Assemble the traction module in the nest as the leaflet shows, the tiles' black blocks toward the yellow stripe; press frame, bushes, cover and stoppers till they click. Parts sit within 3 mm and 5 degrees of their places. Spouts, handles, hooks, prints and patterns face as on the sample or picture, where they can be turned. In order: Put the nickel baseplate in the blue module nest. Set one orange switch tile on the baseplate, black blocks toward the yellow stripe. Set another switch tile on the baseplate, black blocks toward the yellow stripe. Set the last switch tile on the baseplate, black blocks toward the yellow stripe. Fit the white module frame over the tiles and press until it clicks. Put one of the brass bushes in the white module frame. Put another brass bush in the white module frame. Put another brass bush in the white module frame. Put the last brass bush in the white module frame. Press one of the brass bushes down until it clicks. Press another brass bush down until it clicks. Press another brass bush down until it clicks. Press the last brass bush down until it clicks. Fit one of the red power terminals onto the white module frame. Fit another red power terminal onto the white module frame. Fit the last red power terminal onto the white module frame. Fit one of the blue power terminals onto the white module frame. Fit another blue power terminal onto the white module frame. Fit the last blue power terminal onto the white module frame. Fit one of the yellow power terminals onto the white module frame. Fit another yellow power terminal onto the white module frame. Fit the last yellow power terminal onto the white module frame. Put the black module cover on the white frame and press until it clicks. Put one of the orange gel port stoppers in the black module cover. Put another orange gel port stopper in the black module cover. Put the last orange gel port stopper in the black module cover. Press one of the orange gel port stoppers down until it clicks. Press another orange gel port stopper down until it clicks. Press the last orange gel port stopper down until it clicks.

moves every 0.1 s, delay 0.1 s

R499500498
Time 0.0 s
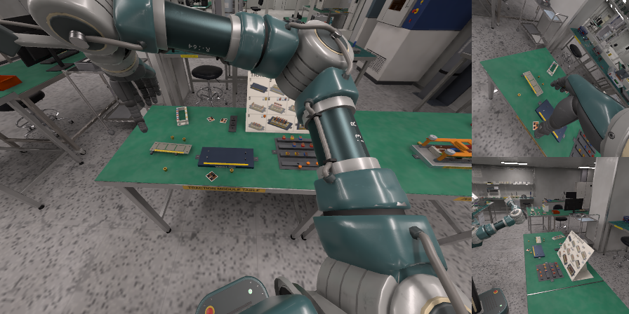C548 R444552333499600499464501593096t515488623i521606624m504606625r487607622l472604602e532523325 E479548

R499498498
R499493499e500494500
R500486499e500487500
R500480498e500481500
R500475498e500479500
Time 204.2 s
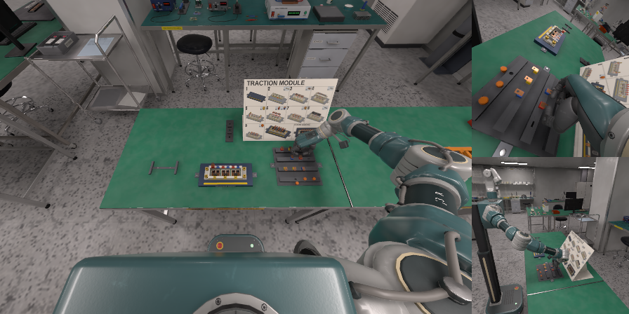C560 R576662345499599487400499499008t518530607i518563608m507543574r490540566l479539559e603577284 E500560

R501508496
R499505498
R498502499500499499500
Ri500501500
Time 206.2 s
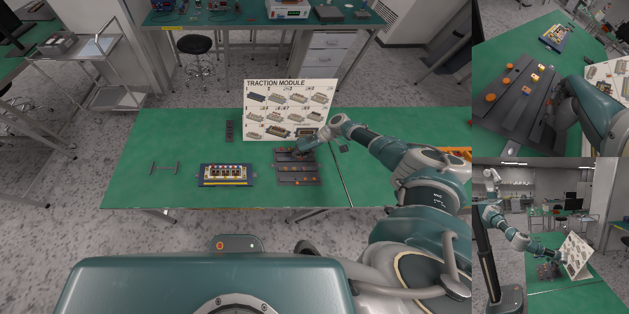C560 R577665343500599487400499498003t518533606i518559608m507543567r490541560l478541554e603578284 E500560

R497479498
R491474498
R482471497
R470474495e506486498
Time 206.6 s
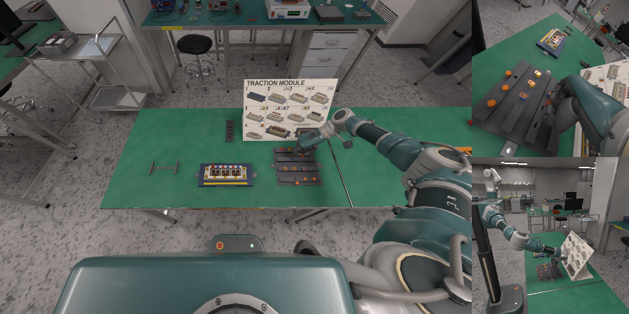C560 R575656343500599487400500498003t518533606i518559608m507543567r490541560l478541554e607573281 E500560

R459480493
R451488492
R447494491
R445498492e492502511
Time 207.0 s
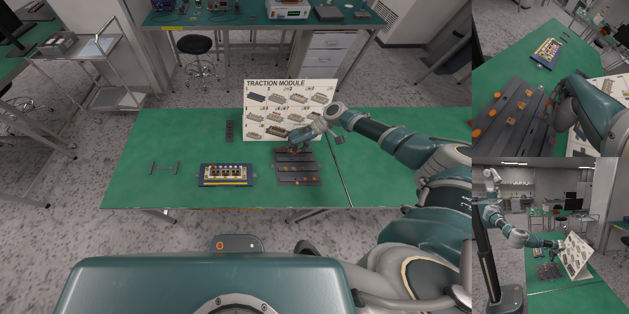C560 R561649341500599487400500498003t518533606i518559608m507543567r490541560l478541554e608570281 E500560

R445499491
R445499492
R447499491
R451499491e486504515
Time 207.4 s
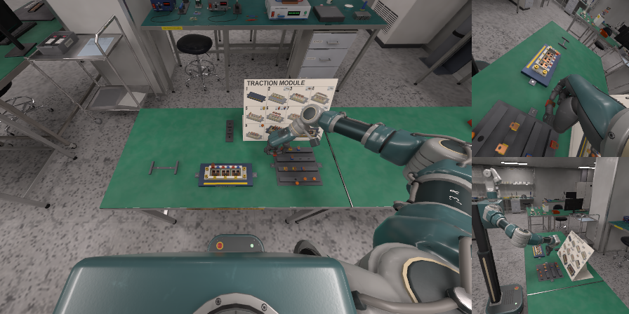C560 R539648338500599487400500498003t518533606i518559608m507543567r490541560l478541554e604571286 E500560

R455499492e486502515
R459499494e485502515
R461500494e485504514
R463500494e485504513
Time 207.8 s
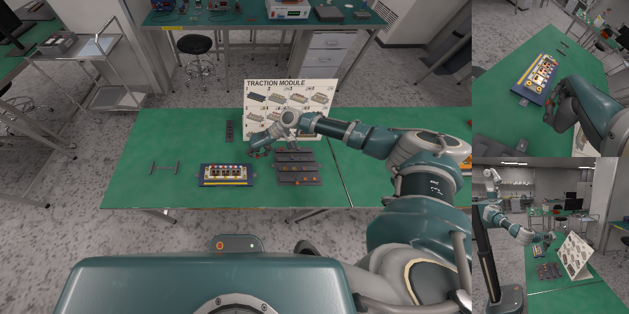C560 R520648335500599486400500498003t518533606i518559608m507543567r490541560l478541554e598573292 E500560

R465500494e484504513
R466499494e484504512
R466500494e483503513
R466500494e482503513
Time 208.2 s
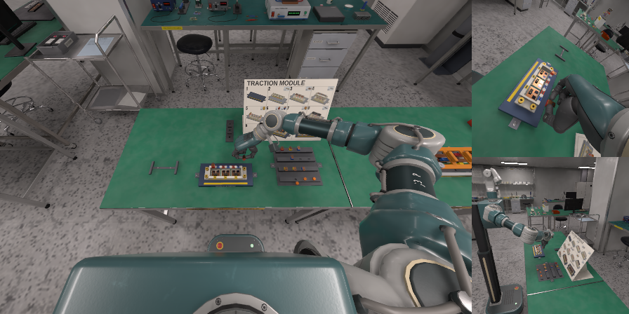C560 R506649333500599486400500498003t518533606i518559608m507543567r490541560l478541554e592574298 E500560

R467500495e481504512
R469502495e481504511
R470505495e480504511
R472508495501501500500
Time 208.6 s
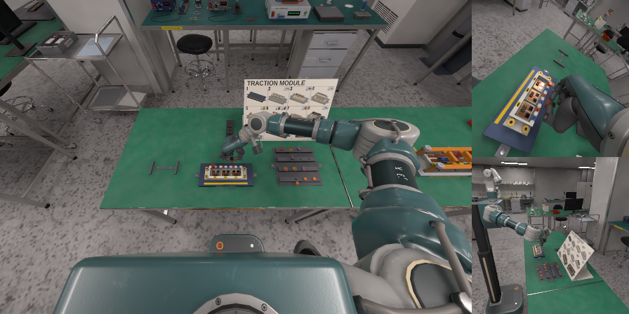C560 R492649331500599486400500498003t518533606i518559608m507543567r490541560l478541554e582576304 E500560

R475511496
R485516496
R493517498
R499512499
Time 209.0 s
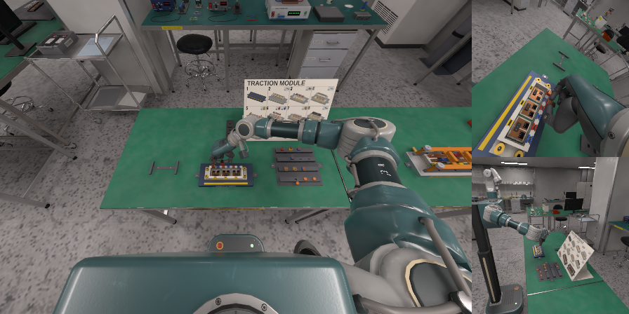C560 R484654330500599487400500499003t518533606i518559608m507543567r490541560l478541554e577578306 E500560

R499504499
hold
hold
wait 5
R501500500498500500500
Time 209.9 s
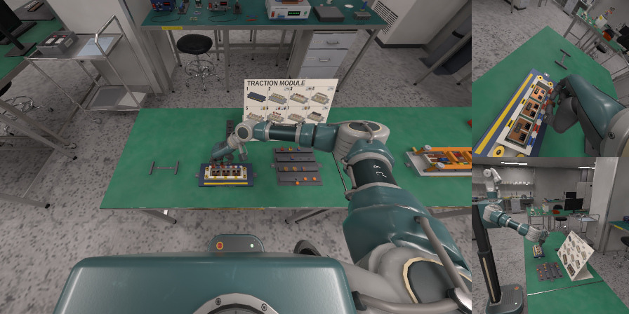C560 R484657330500599487400500499003t518533606i518559608m507543567r490541560l478541554e576580306 E500560

R503501500496500501500
R502504500
R501506499
R499507499
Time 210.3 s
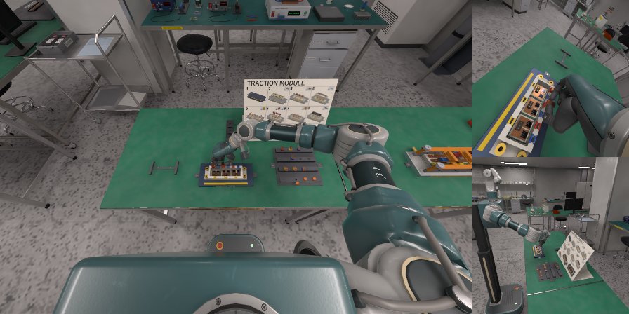C560 R485658330499599483400499499003t518533606i518559608m507543567r490541560l478541554e576582305 E500560

R499507499
R499505499
hold
hold
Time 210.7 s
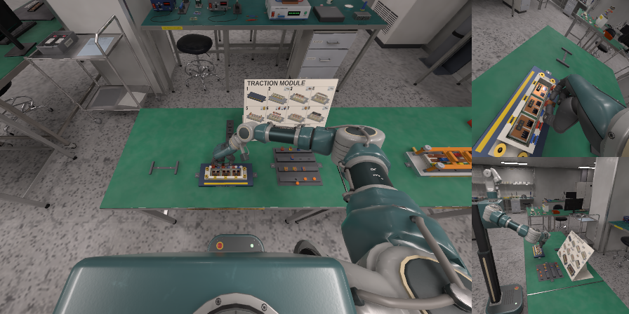C560 R485660330499599483400499499003t518533606i518559608m507543567r490541560l478541554e575583305 E500560

hold
Rt500501500i500498500
Rt501500500i500499500
Rt500499500i500501500
Rt500498500i500502500
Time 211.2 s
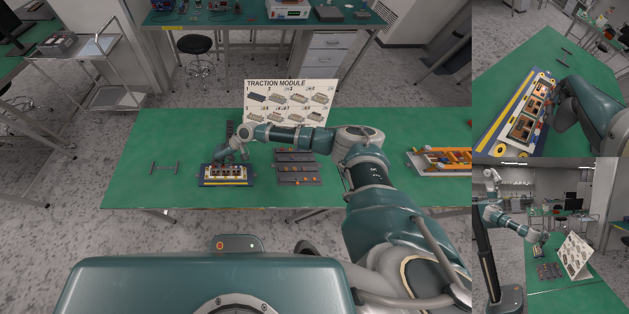C560 R485660330499599483400499499003t518533606i518559608m507543567r490541560l478541554e575583305 E500560

Rt500497500i500504500
Rt500498500m500500504r500500502l500499502
Ri500503500m500500505r500500503l500499504
Rm500500505r500501503
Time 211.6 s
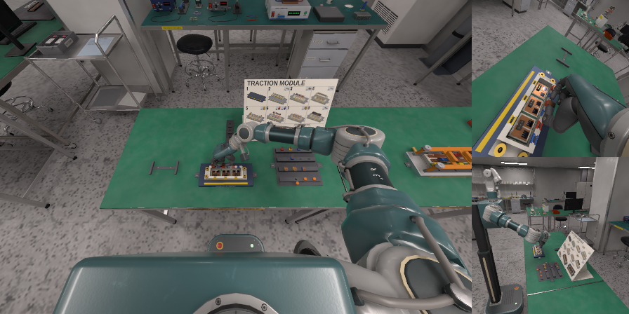C560 R485660330499599483400499499007t518530606i518562608m507543569r490541561l478540555e575583305 E500560

Rm499500504r500500502l501499502
Rr500500502l501500502
hold
Ri499500500r500499502l500500501
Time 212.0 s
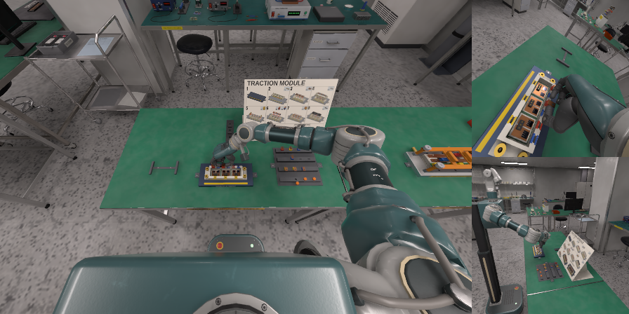C560 R485660330499599483400499499008t518530606i518564608m506543574r490541565l479539559e575583305 E500560

hold
R499495499
R499487499
R505479501500500499500
R515475505e514483500
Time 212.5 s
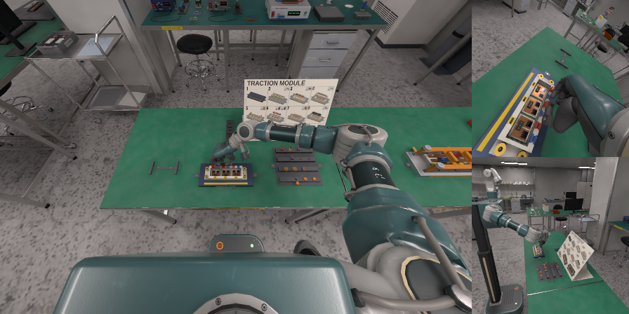C560 R485656330499599483400499499008t518530606i518564608m506543574r490540566l479539560e577581305 E500560

R528478511500500499500e519484496
R539487515e522489491
R546494517500500499500
R549498519501500498500
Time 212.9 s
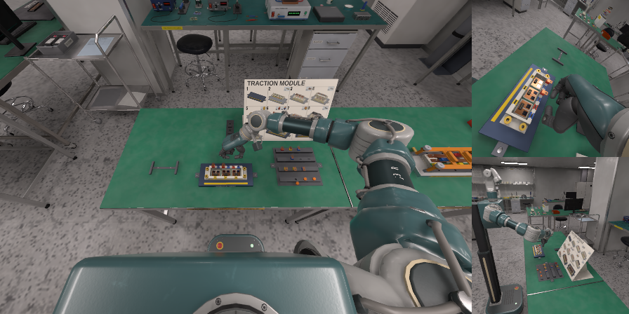C560 R498650335500599483400500499008t518530606i518564608m506543574r490540566l479539560e583576303 E500560

R551499520
R551500520501500498500
R552500520e514495491
R551500520501500498500
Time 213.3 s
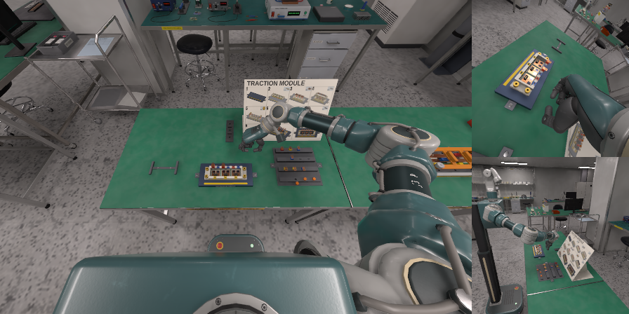C560 R519650344502599485400502499008t518530606i518564608m506543574r490540566l479539560e591575297 E500560

R551499521501500498500
R551500520
R549503519501500498500
R545507517e498501501
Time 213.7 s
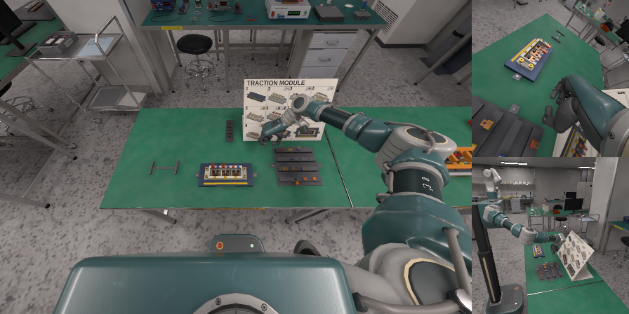C560 R543650353503599486400503500008t518530606i518564608m506543574r490540566l479539560e595574294 E500560

R537513514e493504505
R527520511
R516524506
R506522502501500499500
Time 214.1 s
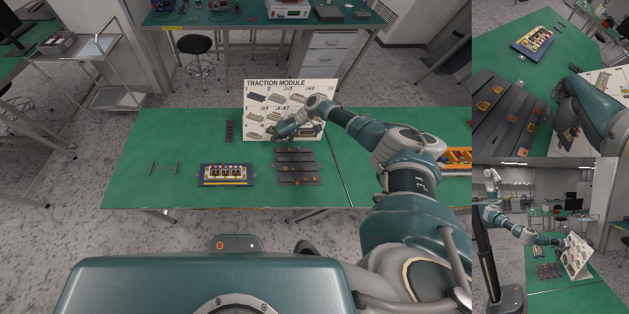C560 R554656358504599486400504500008t518530606i518564608m506543574r490540566l479539560e593576295 E500560

R501516499
hold
R499501499500500499500
hold
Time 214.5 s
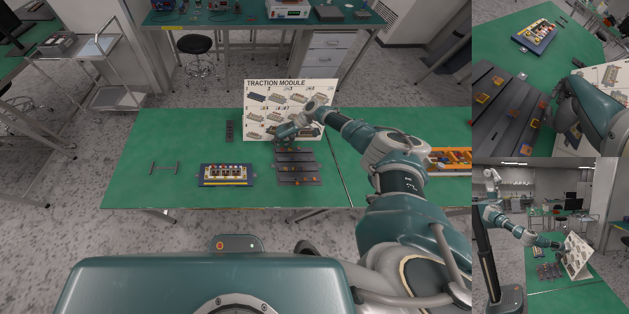C560 R556662359505599487400505500008t518530606i518564608m506543574r490540566l479539560e590580296 E500560

hold
hold
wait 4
R501503494
R503507490
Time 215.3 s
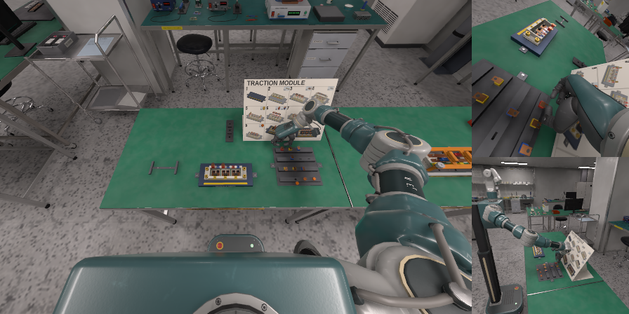C560 R556662358505599487400505500008t518530606i518564608m506543574r490540566l479539560e591580296 E500560

R503510490
R501509495
R499506498
hold
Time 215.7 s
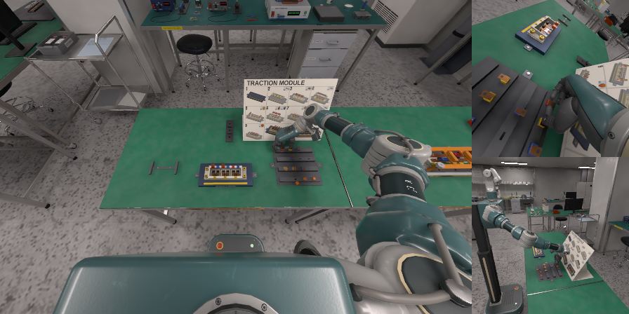C560 R557666356505599487400505500008t518530606i518564608m506543574r490540566l479539560e591581295 E500560

hold
R499499498t499500500
hold
hold
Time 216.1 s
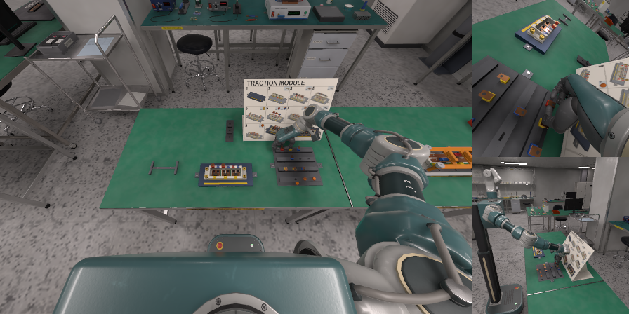C560 R557666356505599487400505500008t518530606i518564608m506543574r490540566l479539560e591581295 E500560

Rt500503500i501497500
Rt500505500i501495500
Ri500495500
Rt500498500i500495500
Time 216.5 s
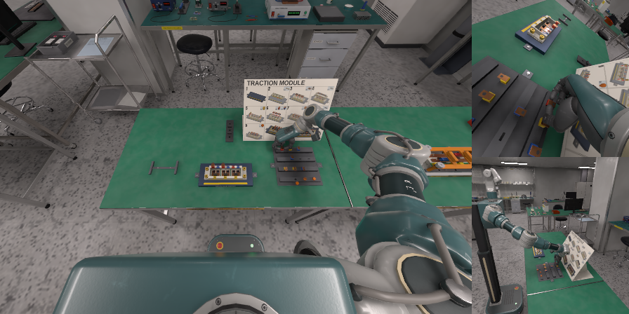C560 R557666356505599487400505500004t518533606i518561608m506543574r490540566l479539560e591581295 E500560

hold
Rt500501499i500498499r500500499
Rt500504498i500499498m500500497r500500497l500500497
Rt500505498i500498498l501500497
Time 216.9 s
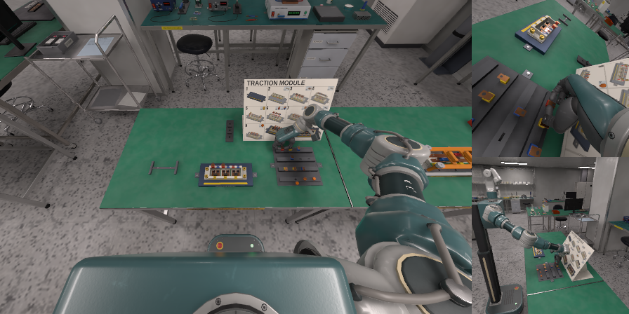C560 R557666356505599487400505500004t517532606i518558608m506543574r490540565l479539559e591581295 E500560

Rt500503499m501500497r500500497
Rm501500497r500500497l501501498
Rm500500497
R499499499m500500497r499501498l500501498
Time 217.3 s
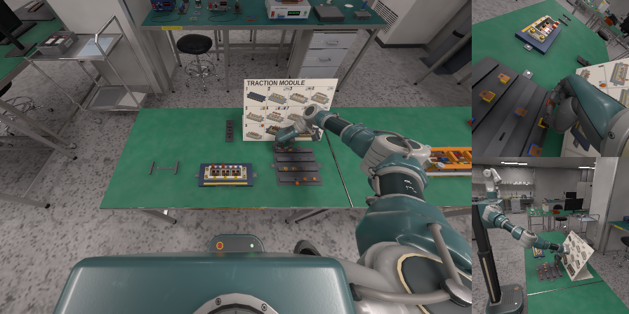C560 R557666356505599487400505500003t518533606i518559608m507543569r491540561l479540555e591581295 E500560

R499494499
R499488499
R499482499
R498479498
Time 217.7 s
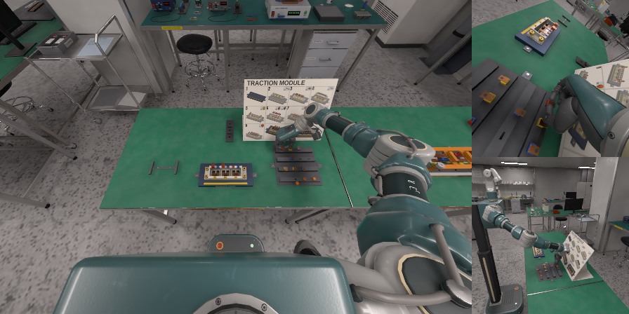C560 R557662356505599487400505500003t518533606i518559608m507543567r490541560l479540554e593579294 E500560

R493474496e510485497
R485469493500501501500e512482496
R473472488
R462480483500500500500m500501499r500501499l500500499
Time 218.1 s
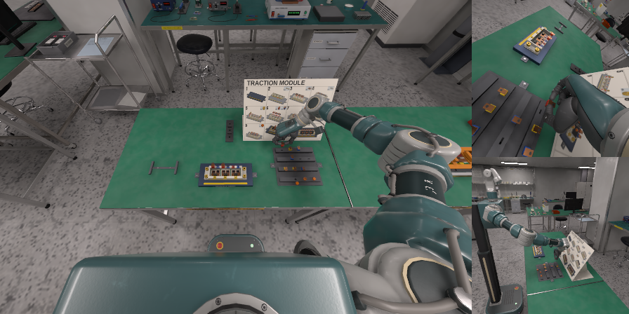C560 R553652354505599487400505500003t518533606i518559608m507543567r490541560l479540554e597574293 E500560

R454489480
R450495479
R450499479e494500506
R452500479e492500508
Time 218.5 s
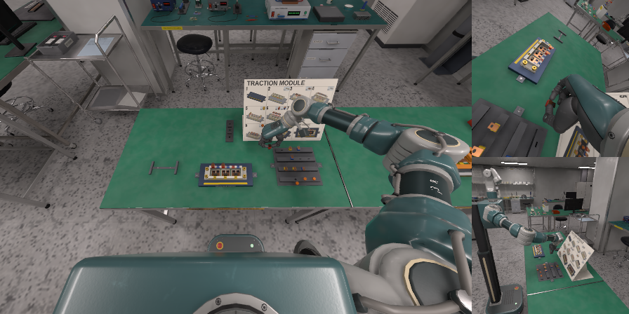C560 R534648347505599487400505500003t518533606i518559608m507544566r490542559l478540553e598572292 E500560

R456499481500501500500e491499509
R460499482
R463499484
R466500485
